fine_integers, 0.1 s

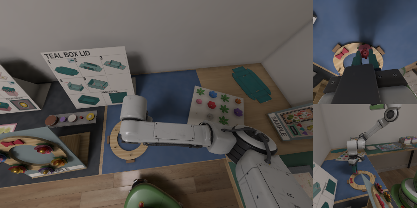R 566 340 50, 0 0 -100, 8 -100 0, 24. Base. Head 29 66. Camera 495 224 575, 36 20 -91, 48 -88 0
56642,33965,4970,31380,1232,22,2359,0,0,0,4977,11484

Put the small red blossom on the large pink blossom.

56658,33972,4786,31381,1235,21,2277,2,-11,-1,4973,11483
